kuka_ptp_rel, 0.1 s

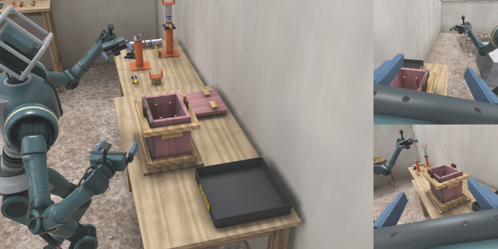R joints -9 45 59 110 -49 91 -49, 317 -399 413, 52 85 -7, 85 -51 10, 110. L joints 47 39 -4 91 -55 88 -57, 470 210 467, 4 -100 -7, -97 -2 -22, 110. Torso joints 373. Base. Camera 137 -1517 1241, 30 78 -56, 93 -36 0

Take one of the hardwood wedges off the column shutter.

R: PTP_REL {A1 -0.01, A2 -0.02, A3 0.06, A4 -0.01, A5 0.03, A6 0.04, A7 0.00}
L: PTP_REL {A1 -0.01, A2 0.01, A3 0.01, A4 0.08, A5 0.00, A6 -0.03, A7 0.04}
SET_base({forward -1.5, left -6.4, turn_left -0.09})
